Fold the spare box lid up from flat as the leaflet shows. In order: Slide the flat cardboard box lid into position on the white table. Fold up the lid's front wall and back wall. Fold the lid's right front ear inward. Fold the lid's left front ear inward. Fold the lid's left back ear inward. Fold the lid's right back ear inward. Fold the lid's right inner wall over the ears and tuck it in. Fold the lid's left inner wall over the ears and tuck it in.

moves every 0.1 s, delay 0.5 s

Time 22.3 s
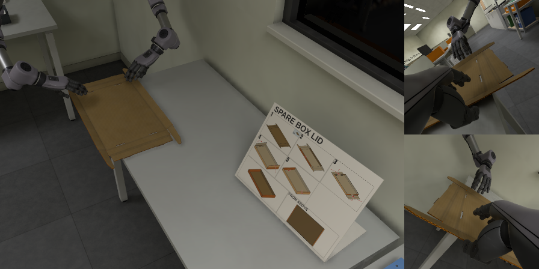C541 R352750602520597511591477534065t520543622i528621617m505626621r482622616l459609598e273678638 L426751645480597488576523561062t516460622i527385620m505381623r483384618l459391599e433679731

Rt500488500i500495501m500496500r500496500l501496502 Lt500505500m500503500r500503500l501503502
Rt500492500i500496500m500497500r500497500 Li500499499m500503500r500503500l500502501
Ri500497500m500497500r500497500l500498501 Li500500499m500503500r500503500l501503502
Rm500497500r500497500 Li500499498m500503500r500503500l501503501
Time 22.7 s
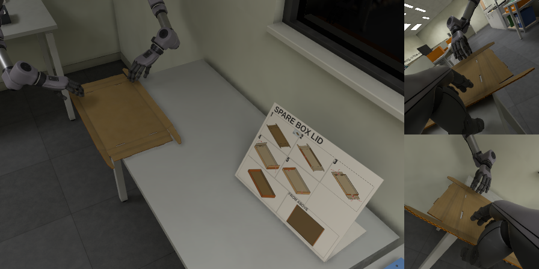C541 R352750602520597511591477534063t516528624i526605624m505606625r484606621l460603603e273678638 L426751645480597488576523561068t515480625i526398626m505396625r484396622l460399603e433679731

Ri500498500m500497500r500497500l500498501 Li500497498m500503500r500503500l501503502
Ri500498500m500497500r500497501l501498501 Li500501498m500503500r500503500
Ri500497500m500497500r500497501l501497501 Li500503499r500503500l501503502
Ri500497500m500497500r500497500 Li500504500m500503500
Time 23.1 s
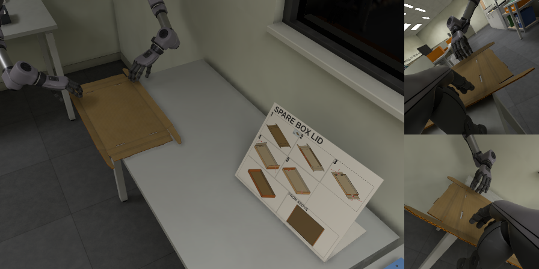C541 R352750602520597511591477534071t515513624i525598626m505600625r484600621l461597606e273678638 L426751645480597488576523561071t515488624i525403627m505401625r485401622l461402605e433679731

Ri500497500m500497500r500497500l500498501 Li500503500r500502500
Rm500497500r500497500l500498501 Li500503500m500503500r500503500l500501500
Ri500497500m500497500r500497500 Li500503500m500503500r500503500
Rm500497500r500497500l501497501 Li500503500m500503500r500503500l500501500
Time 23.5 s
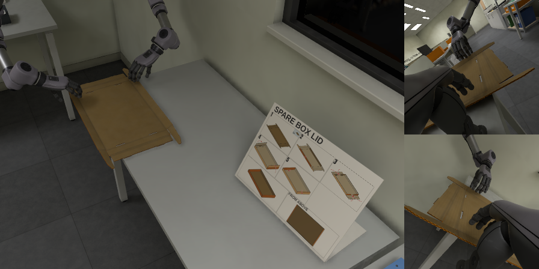C541 R352750602520597511591477534070t515511624i525595626m505596625r485596621l462595607e273678638 L426751645480597488576523561070t515489624i525403625m505404625r485404622l462405607e433679731

Ri500497500m500497500 Lm500503500r500503500
Ri500497500m500497500r500498500l501498501 Li500503500m500503500r500503500l500499500
Ri500497500m500497500r500497500l500498500 Lm500503500r500503500l499496499
Ri500497500m500497500r500497500l500499500 Li500503500m500503500r500503500l500498499
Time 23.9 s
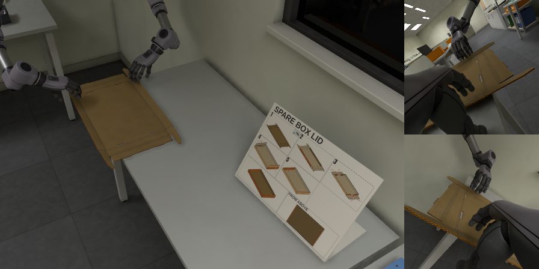C541 R352750602520597511591477534066t515511624i525592626m505592625r485592622l462592608e273678638 L426751645480597488576523561066t515489624i525408625m505407625r485407622l463410609e433679731

Ri500497500m500497500r500497500l500498500 Li500503500m500503500r500503500l500501500
Ri500497500m500497500r500497500l500500499 Li500503500l501504500
R504502501499500502500m500497500r500497500l500500499 L495502496502500497500i500503500m500503500r500503500
R511505502497500506500i500498500r500497500l501497499 L488505489504499493500i500503500m500503500l501503500
